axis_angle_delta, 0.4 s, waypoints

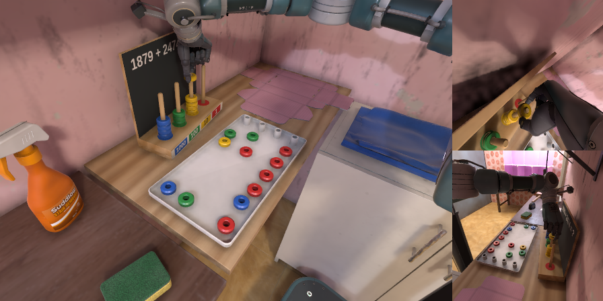R 680 -16 159, 1 1 -100, 54 -84 0, 18, tips 13 24 124, 15 69 125, 7 45 63, -10 43 56, -22 42 51. Camera 170 425 457, 48 -59 -65, -74 -67 6

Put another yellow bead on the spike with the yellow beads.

position: -0.1 -0.3 -2.1; rotation: 0.55 -0.83 0.01 14.4; gripper: 0.3; thumb: 0.1 0.6 -0.1; index: 0.0 -0.6 -0.1; middle: 0.0 0.0 0.2; ring: 0.0 -0.1 0.2; little: 0.0 -0.1 0.2
